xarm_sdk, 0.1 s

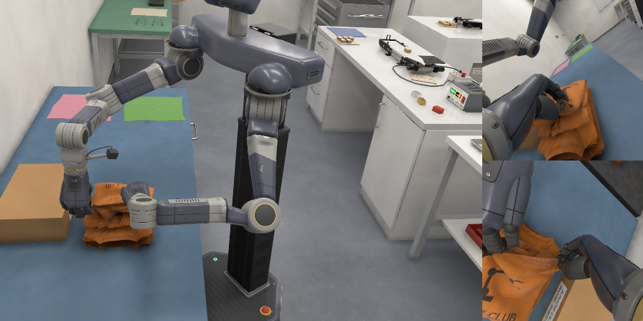R 529 -16 923, -29 -41 -87, 51 70 -50, 0, tips 16 49 120, 25 58 125, 3 57 125, -13 52 122, -28 54 109. L 395 50 919, -17 -47 -87, 29 82 -50, 0, tips 9 -50 119, 21 -56 125, 4 -60 127, -13 -50 122, -27 -52 109. Base. Camera 853 1018 1727, -56 -65 -52, -78 62 7
right.set_servo_cartesian([529.1, -16.4, 922.7, -149.9, -0.1, 144.2])
right.set_gripper_position(0)
right.move_thumb(15.6, 49.1, 120.5)
right.move_index(24.9, 58.1, 125.4)
right.move_middle(3.3, 56.9, 125.4)
right.move_ring(-12.9, 51.5, 121.7)
right.move_little(-27.7, 53.7, 109.2)
left.set_servo_cartesian([394.9, 49.8, 919.0, -150.2, 0.1, 160.2])
left.set_gripper_position(0)
left.move_thumb(9.0, -49.7, 119.0)
left.move_index(20.8, -56.2, 125.4)
left.move_middle(3.7, -59.6, 126.5)
left.move_ring(-12.7, -50.2, 121.7)
left.move_little(-27.2, -52.1, 109.4)
base.move(0.0, 0.0, 0.0)

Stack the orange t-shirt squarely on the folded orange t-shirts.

right.set_servo_cartesian([530.0, -14.1, 922.1, -149.5, 0.2, 144.2])
right.move_thumb(20.1, 76.8, 102.7)
right.move_index(19.5, 36.5, 115.4)
right.move_middle(4.9, 44.9, 119.9)
right.move_little(-27.6, 53.6, 109.2)
left.set_servo_cartesian([395.6, 52.0, 918.6, -149.5, -0.2, 160.2])
left.move_thumb(19.7, -75.2, 103.5)
left.move_index(19.8, -33.8, 114.8)
left.move_middle(4.7, -44.8, 119.1)
left.move_ring(-12.7, -50.5, 121.7)
base.move(-0.1, 0.2, 0.0)
